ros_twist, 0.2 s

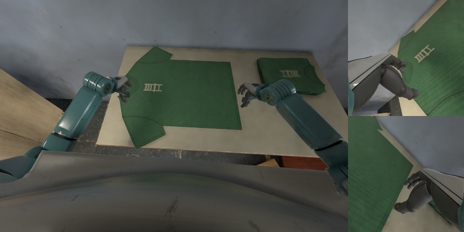R 489 -300 118, 0 0 -100, 100 0 0, 61, tips 15 11 125, 21 89 126, 4 86 125. L 481 265 119, 0 0 -100, -100 0 0, 75, tips 15 -5 125, 21 -101 126, 4 -88 125. Base. Head 4 63. Camera 92 4 682, 45 3 -89, 7 -100 0

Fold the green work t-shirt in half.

right_twist: {linear: {x: 0.010, y: -0.027, z: -0.092}, angular: {x: 0.00, y: 0.00, z: 0.00}}
right_gripper: {position: 0.061}
right_thumb: {thumb_x: -0.004, thumb_y: -0.062, thumb_z: 0.002}
right_index: {index_x: 0.000, index_y: 0.014, index_z: -0.004}
right_middle: {middle_x: 0.000, middle_y: 0.014, middle_z: 0.000}
left_twist: {linear: {x: 0.010, y: 0.079, z: -0.093}, angular: {x: 0.00, y: 0.00, z: 0.00}}
left_gripper: {position: 0.067}
left_thumb: {thumb_x: 0.000, thumb_y: 0.008, thumb_z: 0.000}
left_index: {index_x: 0.000, index_y: 0.008, index_z: -0.003}
left_middle: {middle_x: -0.002, middle_y: 0.008, middle_z: 0.000}
cmd_vel: {linear: {x: 0.000, y: 0.000}, angular: {z: 0.00}}
head: {pan: 0.00, tilt: 0.00}
